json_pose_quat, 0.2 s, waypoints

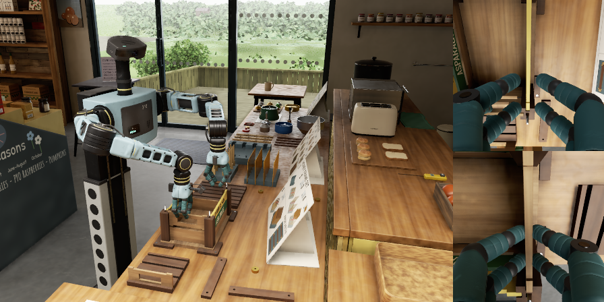R 460 -166 919, 0 -1 -100, 27 -96 1, 1, tips 18 -8 130, 19 9 130, -19 9 130, -19 -8 130. L 537 -30 1020, 0 0 -100, 97 26 0, 16, tips 19 16 131, 19 -16 131, -19 -16 131, -19 16 131. Base. Camera 1259 -1248 1676, -46 82 -35, 87 49 0
{"right": {"position": [0.460, -0.166, 0.919], "rotation": [0.006, 0.991, 0.134, -0.003], "gripper": 0.001, "thumb": [0.018, -0.008, 0.130], "index": [0.019, 0.009, 0.130], "middle": [-0.019, 0.009, 0.130], "ring": [-0.019, -0.008, 0.130]}, "left": {"position": [0.537, -0.030, 1.020], "rotation": [0.001, -0.610, -0.793, 0.001], "gripper": 0.016, "thumb": [0.019, 0.016, 0.131], "index": [0.019, -0.016, 0.131], "middle": [-0.019, -0.016, 0.131], "ring": [-0.019, 0.016, 0.131]}, "base": [0.000, 0.000, 0.000]}

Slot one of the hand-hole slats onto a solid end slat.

{"right": {"position": [0.460, -0.167, 0.913], "rotation": [0.006, 0.991, 0.134, -0.001], "gripper": 0.000, "thumb": [0.018, 0.011, 0.119], "index": [0.019, -0.023, 0.108], "middle": [-0.019, -0.023, 0.109], "ring": [-0.019, 0.023, 0.108]}, "left": {"gripper": 0.015}}
